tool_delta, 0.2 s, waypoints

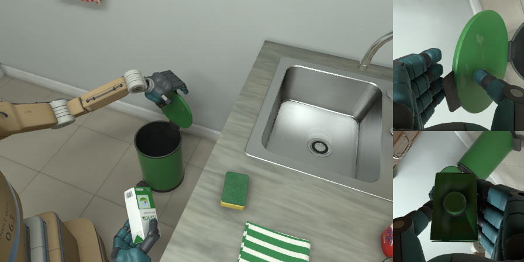R -195 1059 435, 16 24 96, -77 64 -3, 55, tips 0 -47 180, 43 34 183, 14 34 183, -14 34 183, -43 34 183. L -108 964 1053, 53 69 50, -56 72 -40, 56, tips 0 42 181, 43 -40 183, 14 -40 183, -14 -40 183, -43 -40 183. Camera 1550, 0 76 65, 100 0 0

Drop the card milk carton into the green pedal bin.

R500500500500500500485t500510499i500495499m500495499r500495499l500494498 L506496485500502500523t500514500i500487500m500487500r500487500l500487500
